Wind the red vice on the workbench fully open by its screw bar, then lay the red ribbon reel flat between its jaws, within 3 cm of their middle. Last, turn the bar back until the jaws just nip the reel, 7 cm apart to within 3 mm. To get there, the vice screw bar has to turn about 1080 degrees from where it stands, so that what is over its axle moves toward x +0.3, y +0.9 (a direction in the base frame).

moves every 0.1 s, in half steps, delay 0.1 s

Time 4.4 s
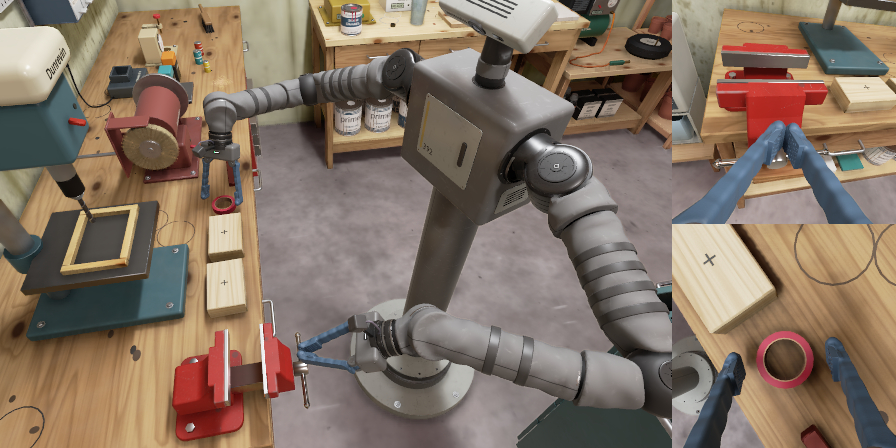C547 R418709473491593463403501525092e482663556 L484689342412547508509500600000e620646312

R500528500 L497560427
R499518501 L502574442
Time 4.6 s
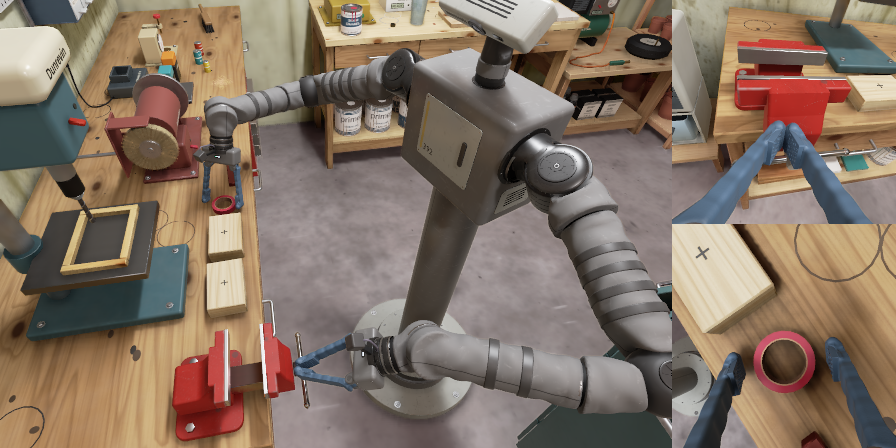C547 R418712473491593463403500525092e482665556 L483693336412547508509500600000e620646312

R500508500501500501474 L504584460
L502590486
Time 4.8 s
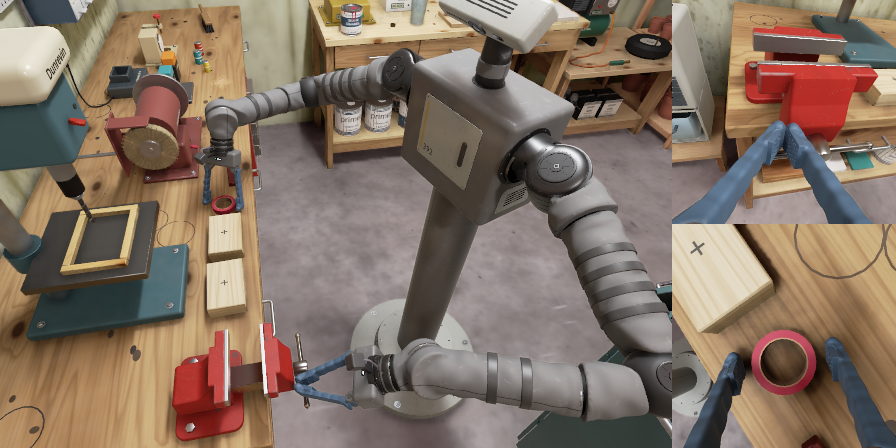C547 R418713473491593463403500525092e483666556 L483699331412547508509500600000e620647312

R499502499500500500500 L503602503e495570520
L503600527e500592530
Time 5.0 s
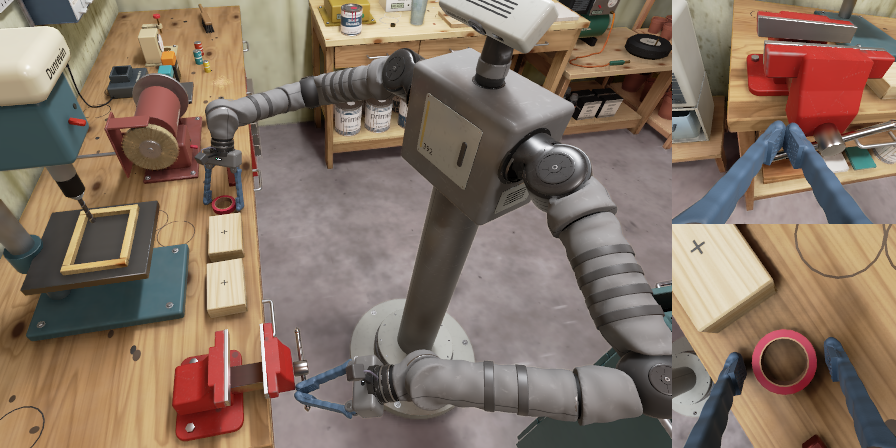C547 R418713473491593464403500525080e483666556 L483706330411546509509499600000e620650313

R497502500 L502588551e505602539
L499566575e505606548
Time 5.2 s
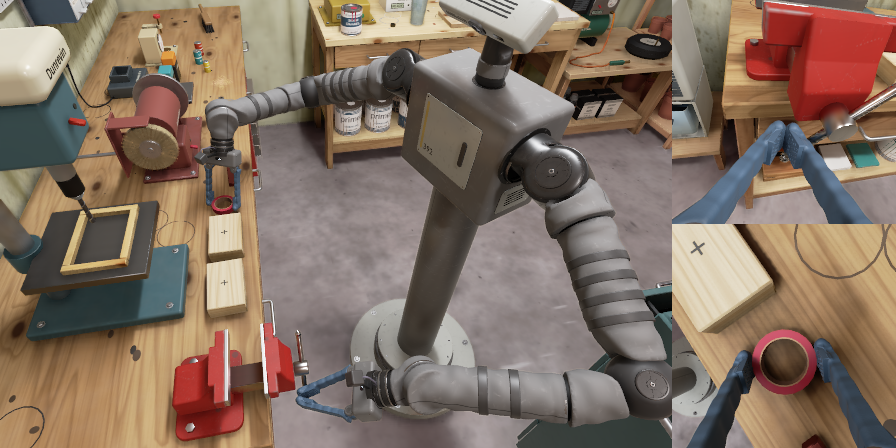C547 R418713473491593464403500525068e483666556 L483713332411546508509500600000e619656314

R500502500500500500497 L499544591e504604552
R500496500 L493514597e503596554
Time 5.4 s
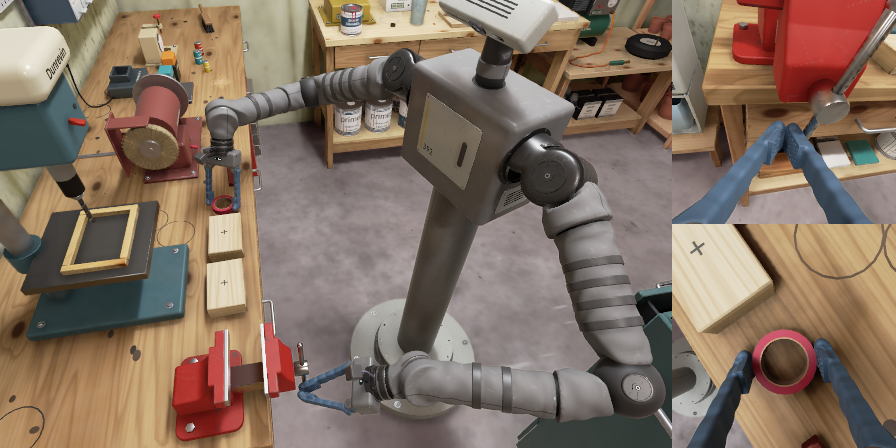C547 R418713473491593464403500525068e483666556 L483719338412546508509500600000e620665318

R500486500 L492494601e498584552
R500474500 L490464591e494576551
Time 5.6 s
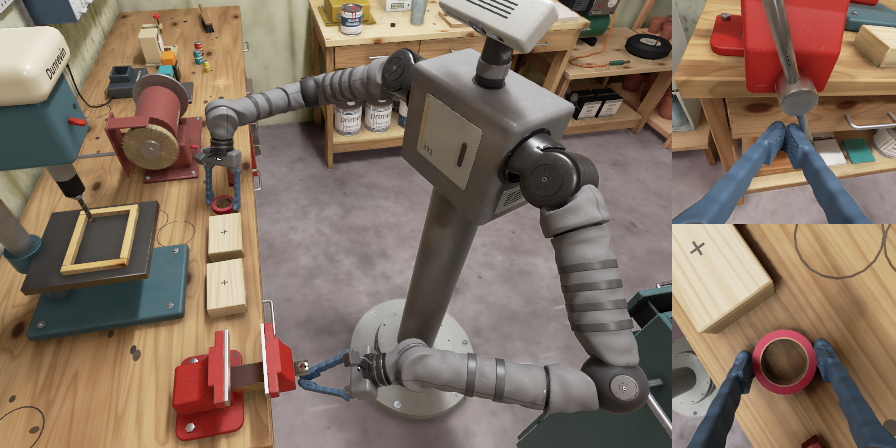C547 R418713473491593464403500525068e483666556 L482720346412547508509500600000e620673322

R499462499 L490442580e493572553
R501454496 L493422561e489550539
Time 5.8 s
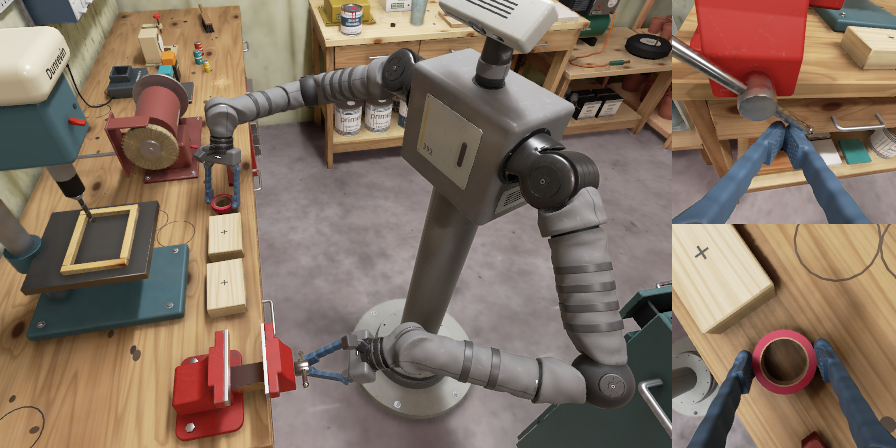C547 R418711473490593464403500525068e482665556 L482718352412547507508500600000e620679327

R504446487500502500500 L498410544e488524516
R509446473500506500500 L502402515
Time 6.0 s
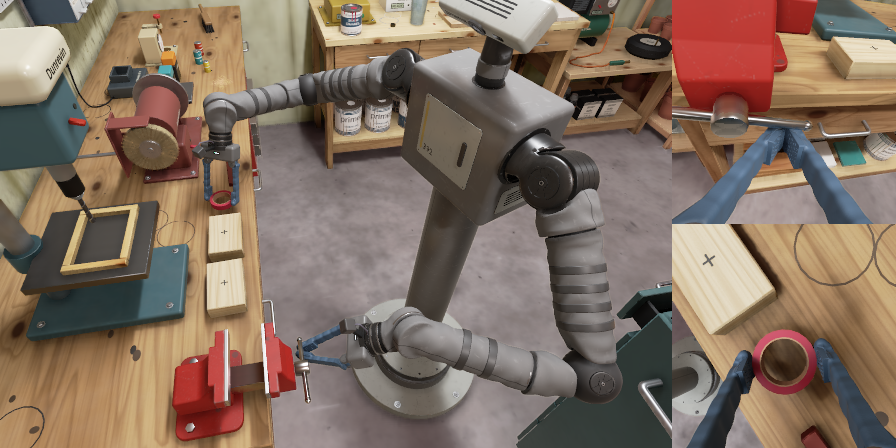C547 R418707473490593464403500525068e482663556 L481712357412547507508500600000e619685330

R514454458499510499500 L502402491
R517464445499514499500 L500404462
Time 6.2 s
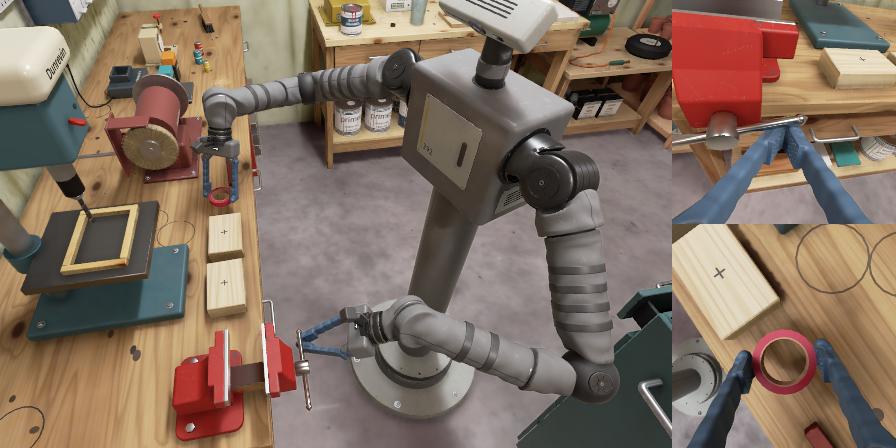C547 R419702471490593464404500527068e480662555 L482705359413548508508499600000e618685331

R520472437499514499500 L499412439
R520478434499516499500 L499434421
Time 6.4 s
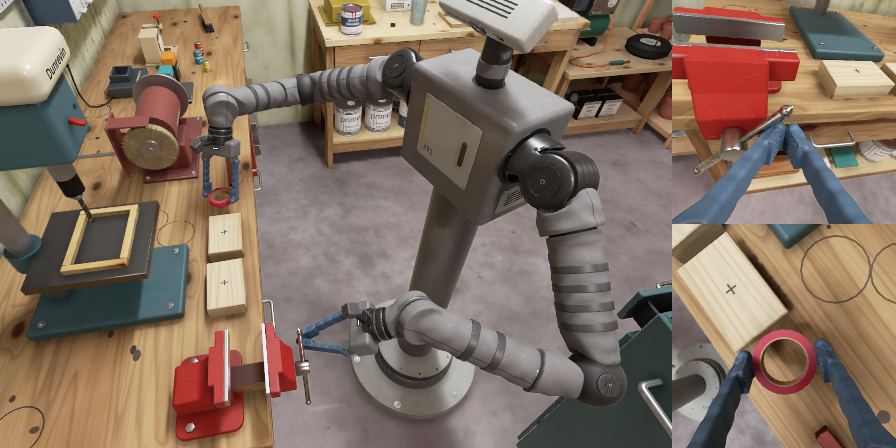C547 R420699466489593464405500531068e479662553 L482698356413548508508499600000e618681328

R520482434499516499500 L501456406
R518482435499516499500e481516453 L504484401
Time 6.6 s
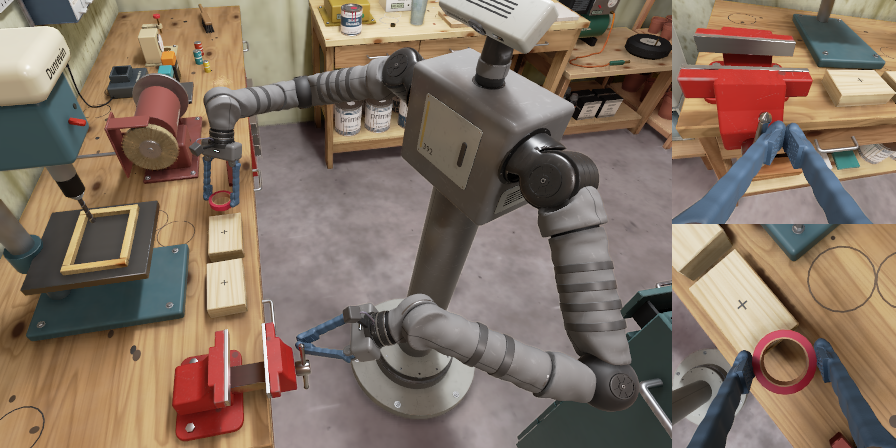C547 R422697461487592464406501535068e477662550 L483693350412547508509499600000e619676324

R518484438500514500500 L508510402
R516484444500512500500e481502461 L507534403
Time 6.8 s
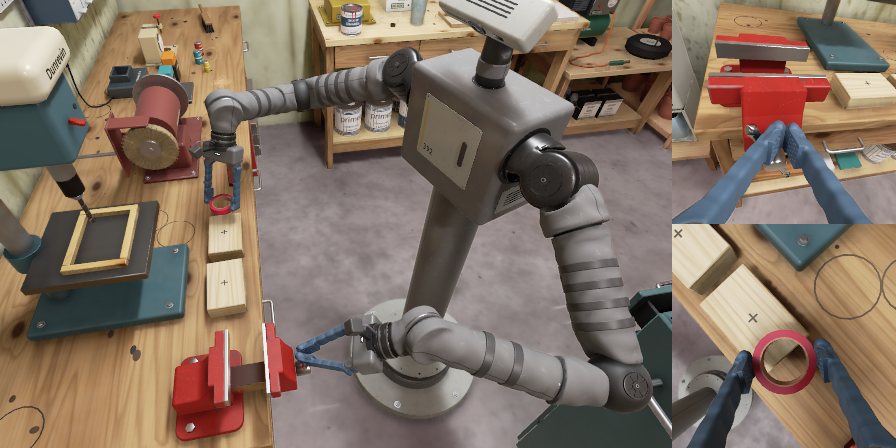C547 R424696455486592464408501540068e475663546 L483692343412547509509499600000e621672322

R515486448500510500500e482490470 L509560419
R513488455499510499500e482488475 L510580444
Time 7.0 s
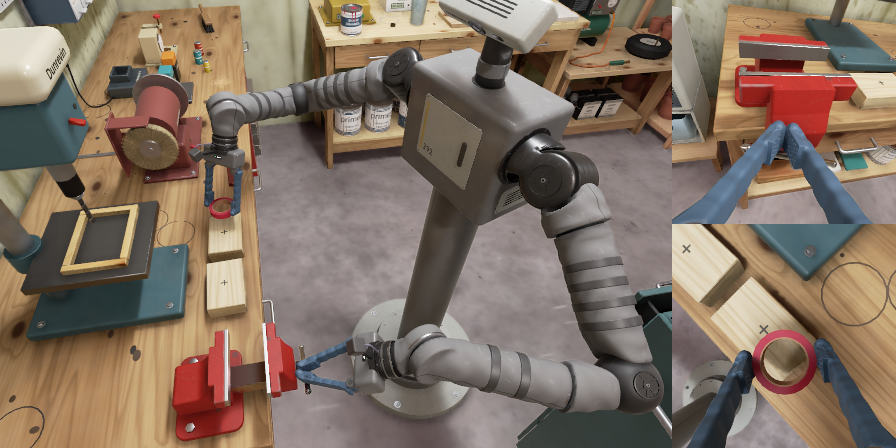C547 R425695451485593465410501543068e474664542 L483695336412546509510499600000e624669321

R514490458499510499500e483486477 L510592466
R512490463499508499500e485486481 L507600493
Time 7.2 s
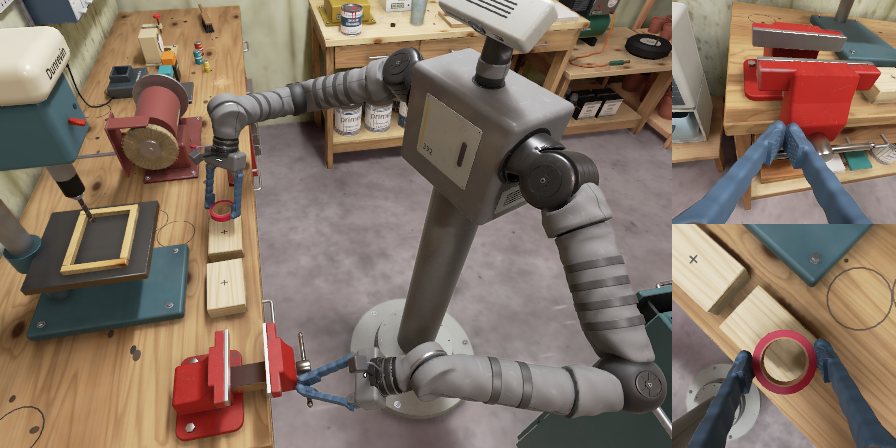C547 R426694447484592465411501546068e472663540 L484701331411545509509499600000e625669321

R510492468500508500500e486486482 L505600518
R507494474500506500500 L504588547
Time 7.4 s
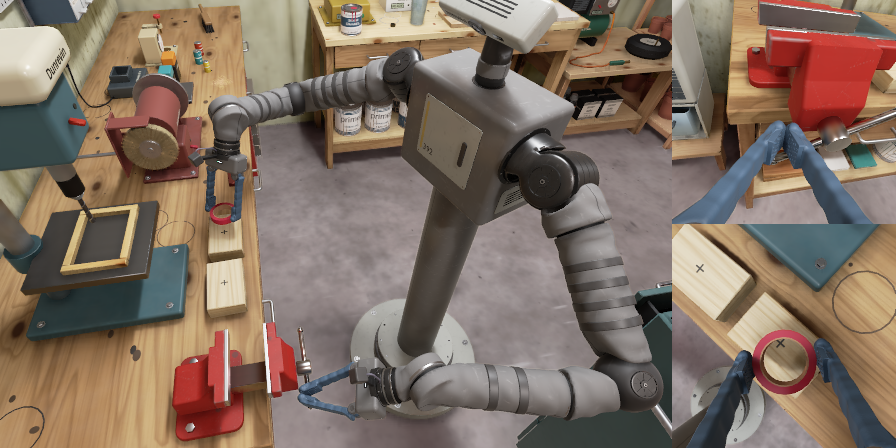C547 R427693444483592466412502548068e471662538 L484709330411546508509499600000e625671322

R506494478 L502572566
R504496487499504499500 L501550576
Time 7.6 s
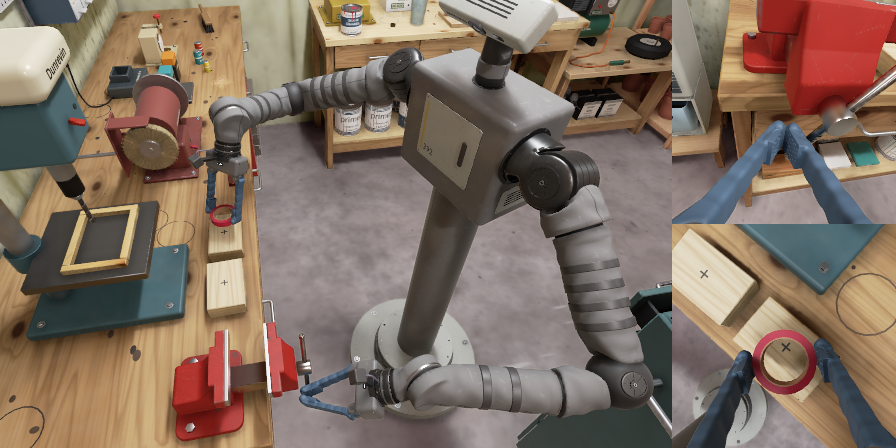C547 R428693441482592466413502549068e470661537 L484716334411546508509500600000e625676325

R501498493 L498528574
L496514564
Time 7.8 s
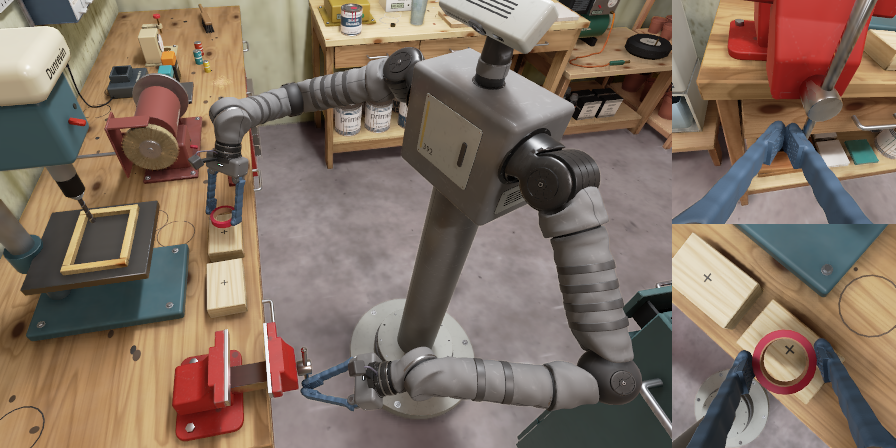C547 R428692440482592466413502550068e469661535 L484719340411546507508500600000e625681329

R500500500500500500500 L497504548
L497498527
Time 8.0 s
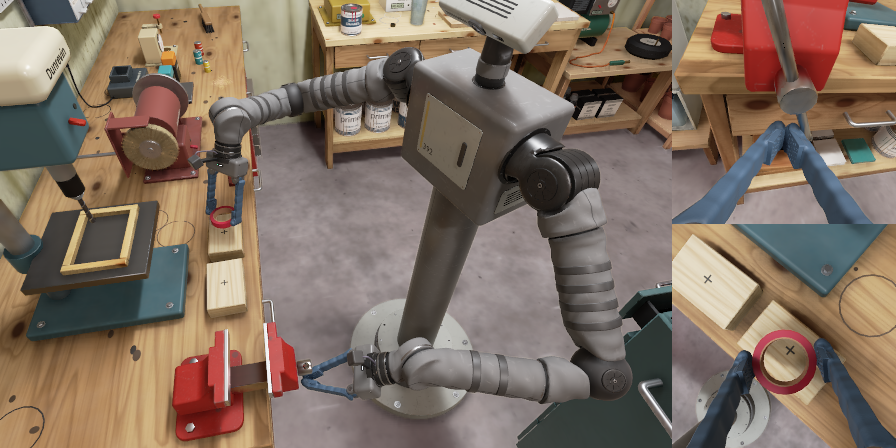C547 R428692440483592466414502551068e469661535 L484721345412546507508500600000e625685332

hold
hold
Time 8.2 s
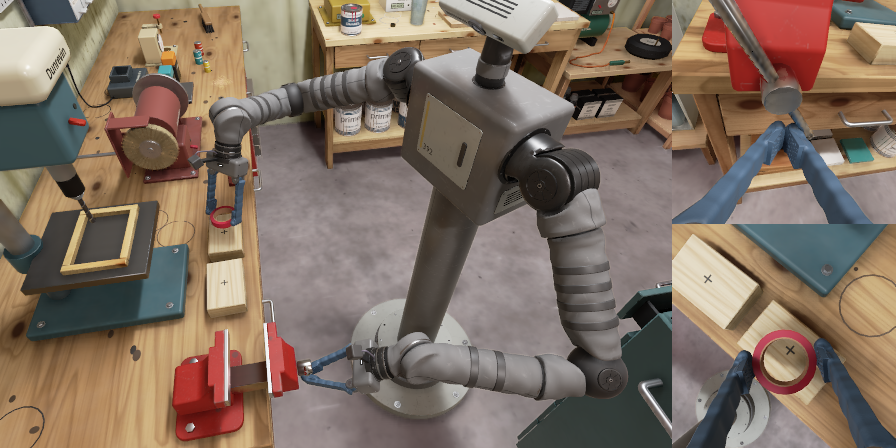C547 R428692440482592466414502550068e469661535 L484721347412547507508500600000e625687334

hold
L499498501
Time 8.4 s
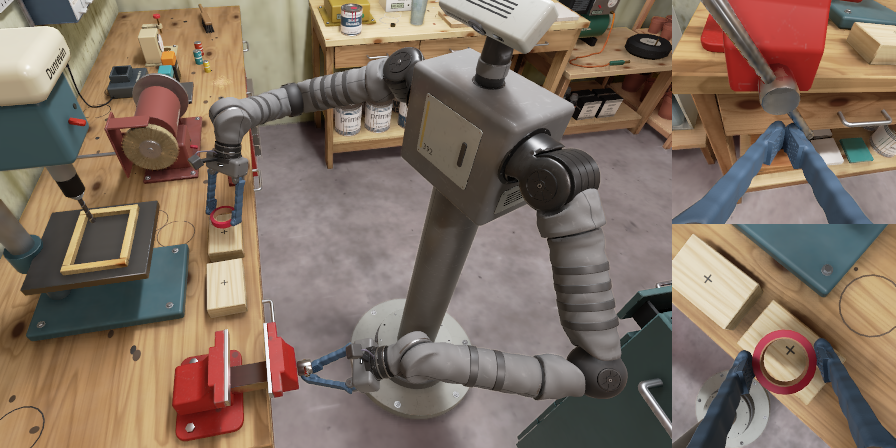C547 R428692440482592466414502550068e469661535 L484721347412547508508500600000e625687334

hold
L498496509
L497494521
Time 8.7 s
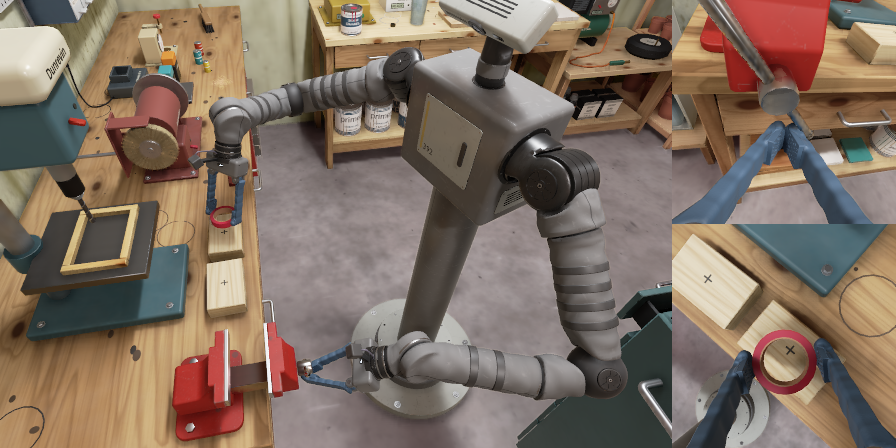C547 R428692440482592466414502550068e469661535 L484720347412547508509500600000e624687334

L495484538
L494472554e487520515
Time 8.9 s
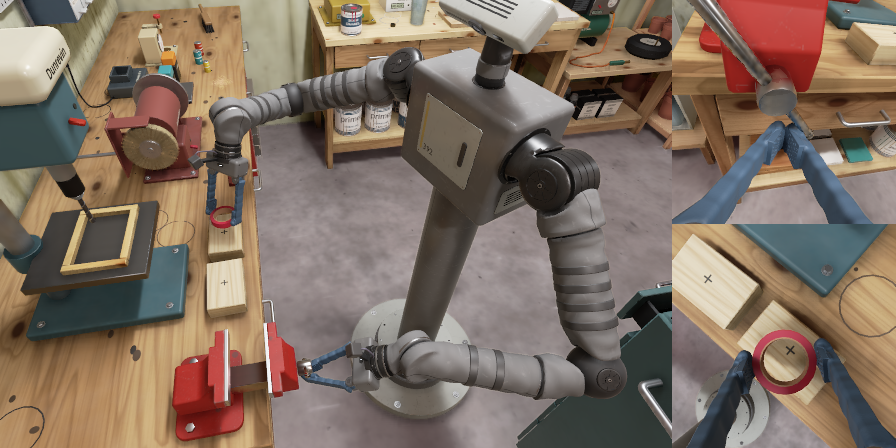C547 R428692440482592466414502550068e469661535 L484720348412547508509500600000e624687334

L493452558e482516511
L494428557e477506501
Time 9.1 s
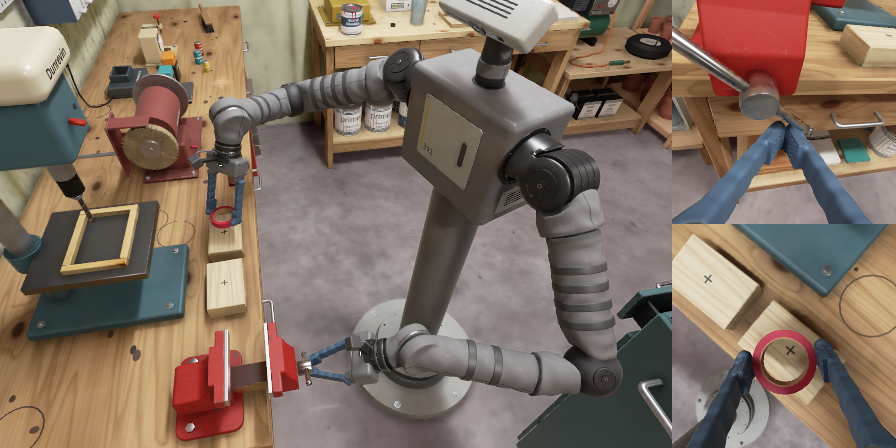C547 R428692440482592466414502550068e469661535 L483718352412547507508500600000e624689335

L498408541e477492487
L499396518e480474471
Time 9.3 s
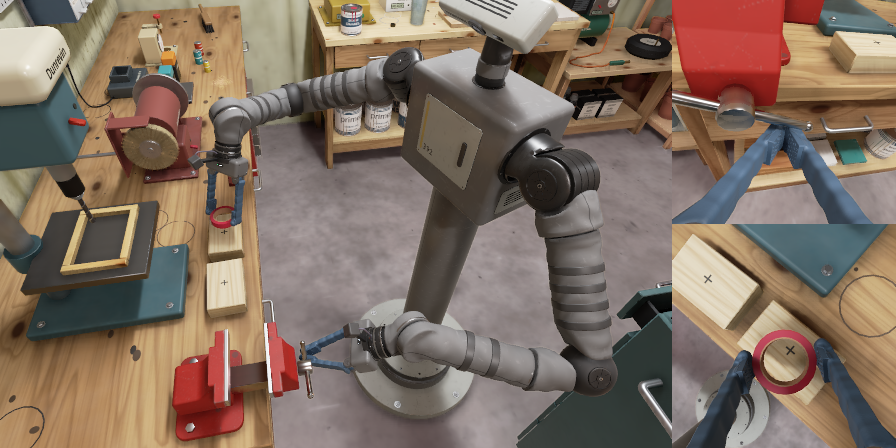C547 R428692440482592466414502550068e469661535 L483714356412547507508500600000e622690336

L502398486
L499398456
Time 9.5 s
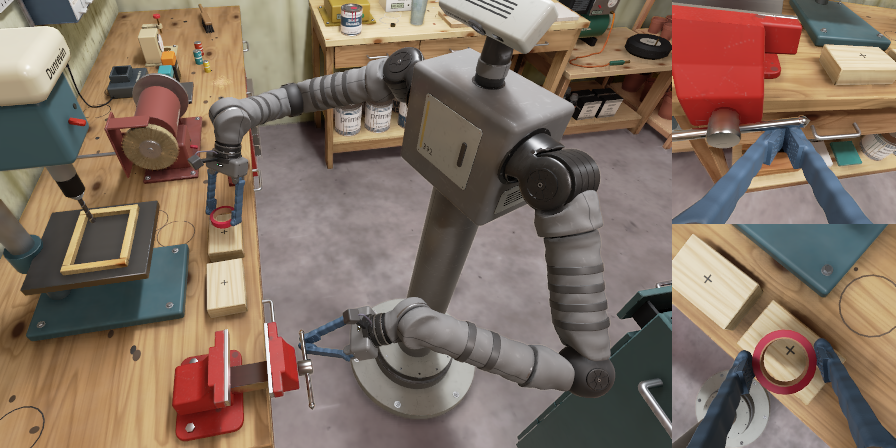C547 R428692440482592466414502550068e469661535 L483707359412548507508499600000e620689334

R502498491500502500500 L501414428
R506494476500506500500e489486485 L500436408
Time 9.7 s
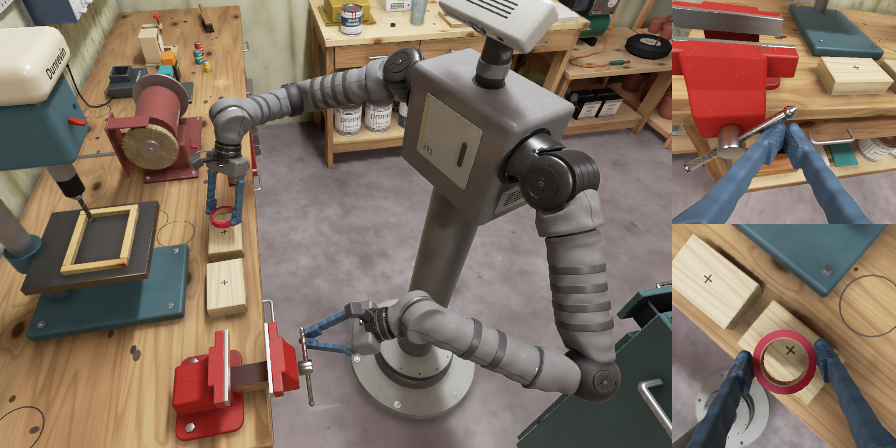C547 R428692440482592466414502550068e469661535 L484699357413548508508499600000e620685331

R513490455500512500500e480474471 L504468395
R518486435500516500500e473464459 L506500389
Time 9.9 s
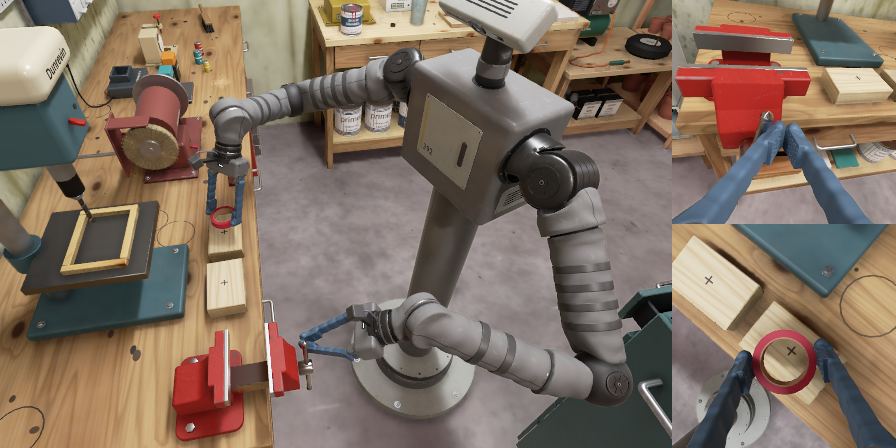C547 R429692439482592466414502551068e469660534 L484693351412548508509499600000e621679327

R522484423499520501500e469458445 L508532396
R526482412499522501500e467454432 L508560405
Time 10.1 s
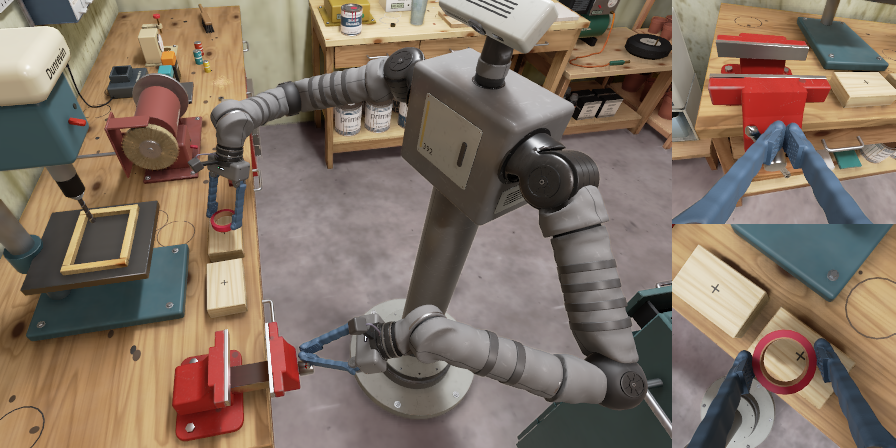C547 R430691435481592467417502555068e467658531 L485692343412547509509499600000e623675324

R527482411500524500500e468450425 L510586433
R527480408500524500500e472446418 L509600460
